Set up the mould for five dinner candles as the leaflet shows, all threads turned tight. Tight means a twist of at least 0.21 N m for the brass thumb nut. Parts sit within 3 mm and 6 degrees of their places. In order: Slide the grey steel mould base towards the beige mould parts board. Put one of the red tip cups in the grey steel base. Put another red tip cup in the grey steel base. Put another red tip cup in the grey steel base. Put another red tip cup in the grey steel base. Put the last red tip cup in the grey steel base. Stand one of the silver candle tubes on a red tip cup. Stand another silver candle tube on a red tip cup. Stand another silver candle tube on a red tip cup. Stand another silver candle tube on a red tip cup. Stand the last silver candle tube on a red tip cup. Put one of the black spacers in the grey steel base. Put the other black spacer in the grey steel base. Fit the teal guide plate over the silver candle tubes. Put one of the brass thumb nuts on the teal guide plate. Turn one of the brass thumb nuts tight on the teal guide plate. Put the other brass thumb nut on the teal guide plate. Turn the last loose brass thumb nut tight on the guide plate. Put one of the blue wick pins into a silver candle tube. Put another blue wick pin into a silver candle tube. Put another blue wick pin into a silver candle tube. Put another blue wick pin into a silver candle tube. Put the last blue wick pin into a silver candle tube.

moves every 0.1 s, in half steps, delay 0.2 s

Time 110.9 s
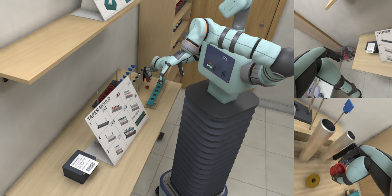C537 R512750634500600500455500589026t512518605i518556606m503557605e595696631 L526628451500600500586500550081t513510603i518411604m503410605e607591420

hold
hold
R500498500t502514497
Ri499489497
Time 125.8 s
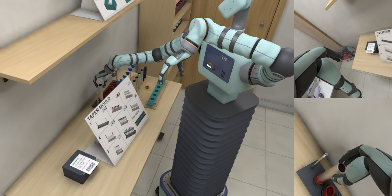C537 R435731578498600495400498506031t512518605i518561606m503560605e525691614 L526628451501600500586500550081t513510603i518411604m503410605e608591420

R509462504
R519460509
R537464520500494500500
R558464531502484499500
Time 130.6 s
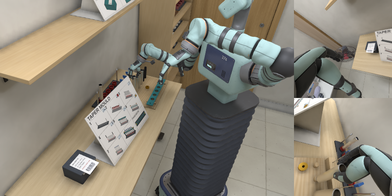C537 R488726599500600500410500455017t512523604i519552606m503554605e574709617 L526628450501600500586499550081t513510603i518411604m503410605e607591420

hold
R499478491e490500499
R494460478
R482452457498500501500
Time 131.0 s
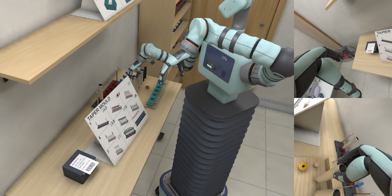C537 R487725598500600500410500455017t512523604i519552606m503554605e573709617 L526628451500600500586500550081t513510603i518411604m503410605e607591420

R469452439
R454458430500498500500e420496487
R440466433e413496474
R426474448498500501500t503517495e413492470
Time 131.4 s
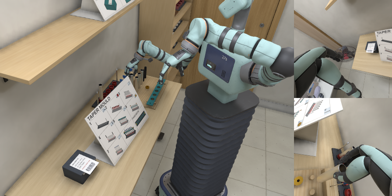C537 R479715584500600500411500455017t512523604i519552606m503554605e560708617 L526628450500600500586500550081t513510603i518411604m503410605e607591420

R415482466e416486468
R411492490e426482472
R409502511
R413516530
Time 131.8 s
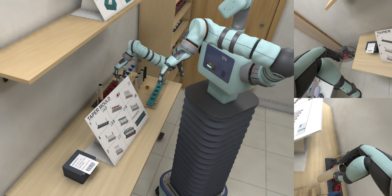C537 R462712578501600499411500455017t513523604i519552606m503554605e541705610 L525628450501600500586499550081t513510603i518411604m503410605e607591420

R420526542498502504500
R437538546
R453548542
R473546530
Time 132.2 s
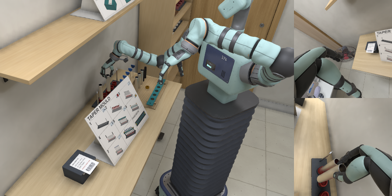C537 R443719586500600498411499455017t513523604i519552606m503554605e531699608 L526628451500600500586500550081t513510603i518411604m503410605e608591420

R490536515
R499520505
hold
hold
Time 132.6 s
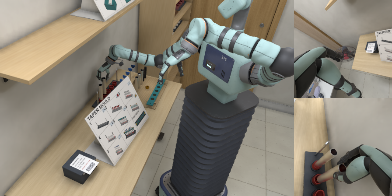C537 R439727590500600498410499456017t513523604i519552606m503554605e530699607 L526628451501600500586500550081t513510603i518411604m503410605e608591420

hold
R503496501497500499500
R504498500
R504500500
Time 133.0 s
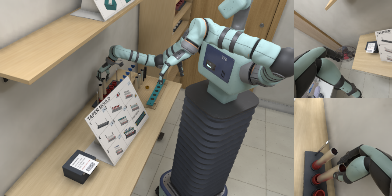C537 R439727590500600497410499456017t513523604i519552606m503554605e530699607 L526628450501600500586500550081t513510603i518411604m503410605e608591420

R503504498
R503508498
R503508501499500498500
R503506501
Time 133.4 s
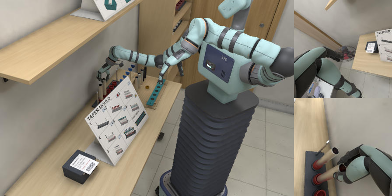C537 R439729590500600497410499456017t513523604i519552606m503554605e531699607 L526628451501600500586499550081t513510603i518411604m503410605e608591420

R502504499
R503502498i498488495
R503500498
hold
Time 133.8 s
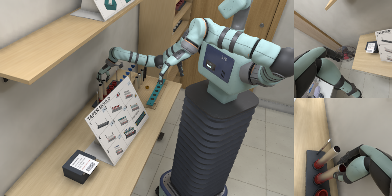C537 R439731590501600496410499456017t513523604i518552606m503554605e530699607 L526628451501600500586499550081t513510603i518411604m503410605e608591420

hold
hold
Rt502513497i500491498m501496499
Rt500504499i500497499m500499499
Rt500499500i500501500m500501500
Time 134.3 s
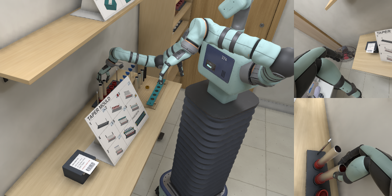C537 R439731590501600496410499456017t513523604i517552605m503554605e530700606 L526628450501600500586500550081t513510603i518411604m503410605e608591420

Rt500499500m500501500
Rt500499500i500502500m500502500
Rt500498500i500502500m500503500
Rt500495500i500507500m500505500
hold
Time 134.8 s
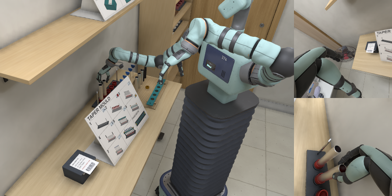C537 R439731590501600496410499456022t513521605i517555605m503556605e530700606 L526628450501600500586499550081t513510603i518411604m503410605e608591420

Rt500498500
hold
R503492501t500499500i500501500m500502500
R503478501i500501500
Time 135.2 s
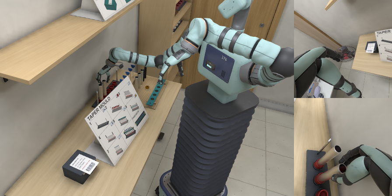C537 R439731590501600496410499456031t513517605i517561605m503560605e530700606 L526628451501600500586499550081t513510603i518411604m503410605e608591420

R504466500e496498498
R515462505
R529464513500498500500
R548464527501492502500
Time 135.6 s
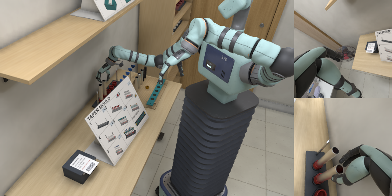C537 R440726591501600496410499456033t513516605i518562605m503562605e531699607 L525628450501600500586499550081t513510603i518411604m503410605e608591420

R569464538503488501500
R584468544502486499500
R593474543502488499500e568506548
R596482541e577510541
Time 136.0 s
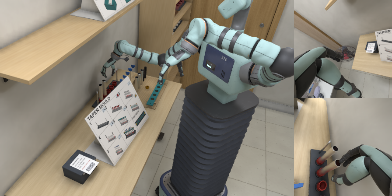C537 R454719598500600498414499449033t513516605i518562605m503562605e541700617 L526628451501600500586499550081t513510603i518411604m503410605e608591420

R598494537502502499500e587510534
R600508532502508499500e598514521
R598520528502512499500e603518505
R589536522501512497500e598520489
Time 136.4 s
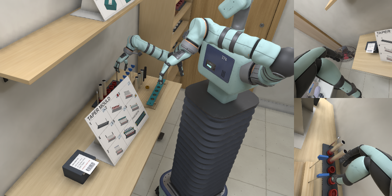C537 R472717606499600499414499448033t513516605i518562605m503562605e560703624 L526628451501600500586499550081t513510603i518411604m503410605e607591420

R575548514501510497500e585520475
R551548507e560518472
R525540504
R509522499
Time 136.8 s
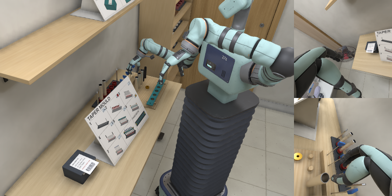C537 R490726611500600500410500456033t513516605i518562605m503562605e579708620 L526628451501600500586500550081t513510603i518411604m503410605e607591420

hold
hold
hold
R503506501
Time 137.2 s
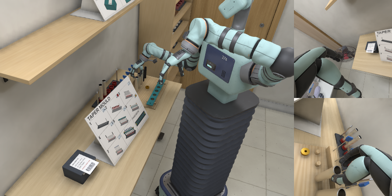C537 R492731611500600500410500455033t513516605i518562605m503562605e580708618 L526628450501600500586500550081t513510603i518411604m503410605e607591420

R501514502
R500514500
R502512499t500504500i500497500m500498500
R502510499t500506500i500495500m500495500
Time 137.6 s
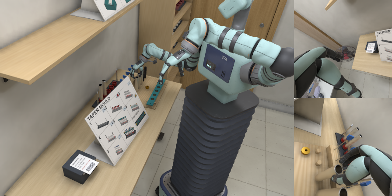C537 R492733611500600500410500455033t513516605i518562605m503562605e580709617 L526628451500600500586500550081t513510603i518411604m503410605e607591420

R502506499i500495500
Rt499505500i500495500m500495500
Rt499505500i500495500m500495500
R502496499t500502500i500494500m500495500
